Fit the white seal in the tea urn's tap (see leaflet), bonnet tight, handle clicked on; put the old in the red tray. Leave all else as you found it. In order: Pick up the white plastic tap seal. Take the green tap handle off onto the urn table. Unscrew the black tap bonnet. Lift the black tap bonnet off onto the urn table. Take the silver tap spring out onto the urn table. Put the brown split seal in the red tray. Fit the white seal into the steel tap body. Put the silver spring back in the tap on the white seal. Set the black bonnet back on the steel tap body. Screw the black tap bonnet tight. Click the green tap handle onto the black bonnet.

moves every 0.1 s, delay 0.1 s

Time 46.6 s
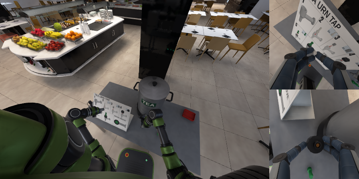C552 R522711324485589543547469582043t500470645i512531647m488530647e559664231 L428683334502590543594484530000t500510645i512491647m488496645e463662241

R496499500500558500500
R496499500500565500500
R496499500501567500500t500499501m500501500
R496499501501567500500
R497499503501568501500
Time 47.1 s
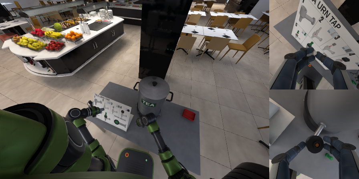C552 R522711324524589538593467517047t500468645i512532647m488532647e560664227 L428683334502590543594484530000t500510645i512491647m488496645e462662242

R497499503501568501500
R498499503501567501500
R498499503501561500500
R499499502501552500500
R500499501501535500500
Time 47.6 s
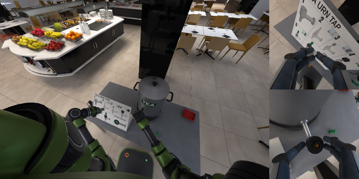C552 R522711325545589503567468434047t500468646i512532647m488532647e555664238 L428683334502590543594484530000t500510645i512491647m488496645e463662241

Rt500499500
hold
hold
hold
hold
